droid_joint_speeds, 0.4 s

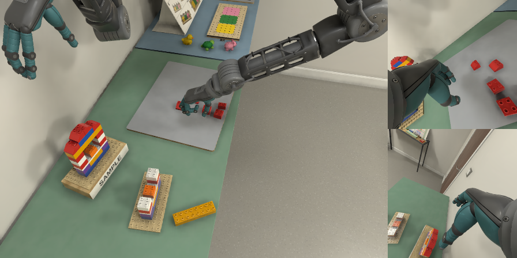R joints 5 -7 -31 142 -24 -115 14, 380 -85 475, 0 0 -100, 100 0 0, 96, tips 15 -12 123, 21 106 124, 4 106 125, -13 107 122. L joints -36 43 -48 117 13 -28 -26, 64 80 99, 1 0 -100, -25 97 -1, 39, tips 15 -20 124, 24 -74 125, 6 -74 125, -10 -40 66. Torso joints 624. Base. Camera 653 391 800, -56 -31 -77, -47 88 0

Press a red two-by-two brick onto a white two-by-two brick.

[0.00, 0.00, 0.00, 0.00, 0.00, 0.00, 0.00, 0.00, 0.000, 0.000, 0.000, 0.000, 0.000, 0.000, 0.000, 0.000, 0.000, 0.000, 0.000, 0.000, -0.40, -0.16, 0.01, -0.24, -0.44, 0.31, 0.01, 0.59, 0.000, 0.000, 0.000, 0.000, 0.000, 0.000, 0.000, 0.000, 0.000, 0.000, 0.000, 0.000, 0.000, 0.000, 0.000, 0.000]
